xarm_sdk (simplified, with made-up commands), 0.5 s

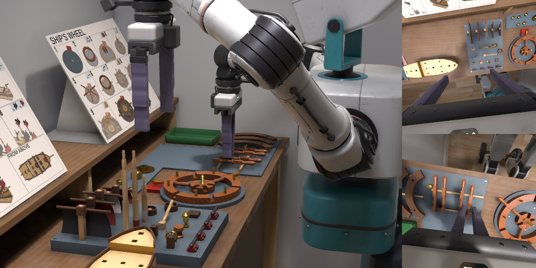R 375 -291 42, 0 0 -100, 1 100 0, 19. L 380 290 289, 0 0 -100, 0 -100 0, 128. Base. Camera 0 1392 584, 25 -93 -27, -97 -26 -1
right.set_servo_cartesian([375.3, -291.4, 42.1, 180.0, 0.0, 179.7])
right.set_gripper_position(125)
left.set_servo_cartesian([380.0, 289.8, 289.4, 179.9, 0.0, 0.1])
left.set_gripper_position(850)
base.move(0.0, 0.0, 0.0)

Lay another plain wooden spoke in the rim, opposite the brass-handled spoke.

right.set_servo_cartesian([374.9, -290.8, 21.4, 179.9, 0.0, 179.7])
left.set_servo_cartesian([380.1, 289.8, 289.3, 179.9, 0.0, 0.1])
